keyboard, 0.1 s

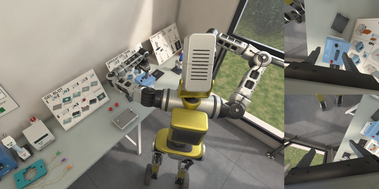R 391 728 905, 0 100 0, -98 0 21, 110. L 8 937 1030, 0 100 2, -66 -1 75, 71. Base. Camera 1163, 0 75 66, 100 0 0

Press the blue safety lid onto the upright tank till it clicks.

L> a1 r2 s6 x1
